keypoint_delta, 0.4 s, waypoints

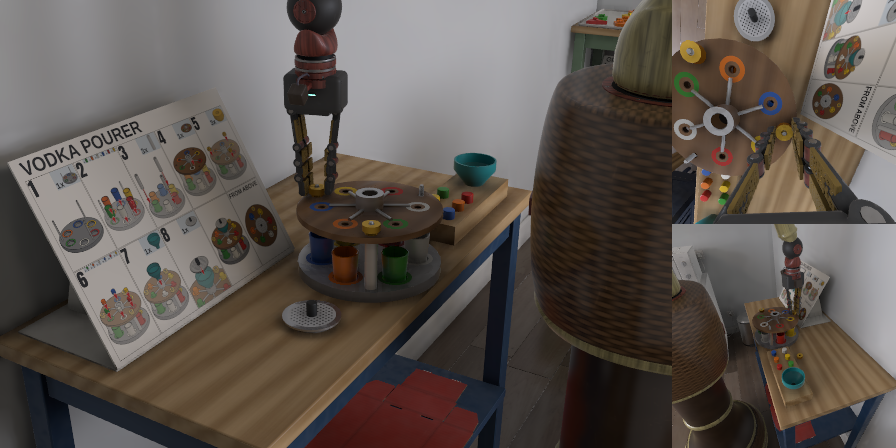R -33 495 1275, 0 100 0, -96 0 27, 25. Camera 1448, 0 41 91, 100 1 0

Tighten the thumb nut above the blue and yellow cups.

R499499499516499495487499503
